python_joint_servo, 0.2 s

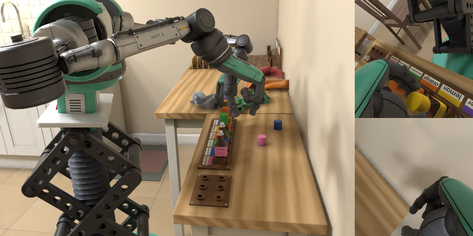R joints 104 100 -93 136 70 -65 40, 404 -330 253, 0 1 -100, 100 0 0, 11, tips 15 29 124, 15 65 126, 6 44 74, -10 40 66, -21 39 60. L joints 80 38 -84 75 115 -90 -101, 470 142 114, 0 0 -100, 72 70 0, 36, tips 15 -21 124, 23 -72 125, 6 -72 126, -10 -41 65, -21 -39 59. Torso joints 264. Camera 199 -1050 524, 7 93 -35, 99 -10 -7
right.servo_j([1.823, 1.748, -1.623, 2.375, 1.223, -1.138, 0.707])
right.gripper.move(0.011)
right.move_thumb(0.015, 0.029, 0.124)
right.move_index(0.015, 0.065, 0.126)
right.move_middle(0.006, 0.044, 0.074)
right.move_ring(-0.010, 0.040, 0.066)
right.move_little(-0.021, 0.039, 0.060)
left.servo_j([1.391, 0.656, -1.469, 1.302, 2.009, -1.565, -1.767])
left.gripper.move(0.036)
left.move_thumb(0.015, -0.021, 0.124)
left.move_index(0.023, -0.072, 0.125)
left.move_middle(0.006, -0.072, 0.126)
left.move_ring(-0.010, -0.041, 0.065)
left.move_little(-0.021, -0.039, 0.059)
torso.move(0.264)

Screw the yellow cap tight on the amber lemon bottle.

right.gripper.move(0.010)
right.move_index(0.015, 0.065, 0.125)
left.servo_j([1.371, 0.719, -1.447, 1.371, 2.013, -1.468, -1.624])
left.move_ring(-0.009, -0.040, 0.066)
